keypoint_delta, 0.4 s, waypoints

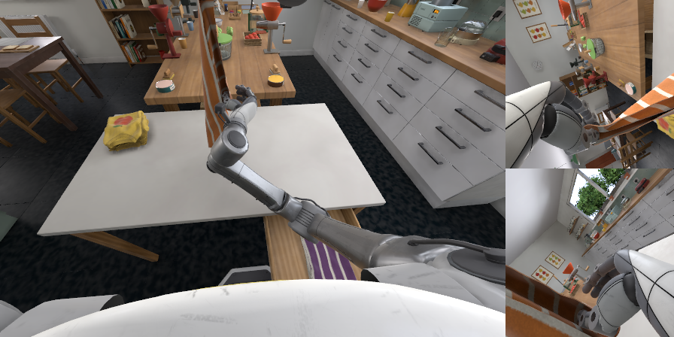R -66 291 530, -50 0 87, 87 0 50, 28, tips 15 30 133, 25 72 135, 6 75 135, -11 72 131. L -105 63 526, -93 37 3, -7 -9 -99, 0, tips 18 -48 133, 26 -59 135, 6 -55 134, -11 -52 132. Base. Camera 1414, 0 80 60, 100 0 0

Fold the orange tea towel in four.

R504517499504500502496500497t500505499i500497499m500497499r500498500 L500500500500499496500500505t501484493i497512495m500504498r500500500 B500500500
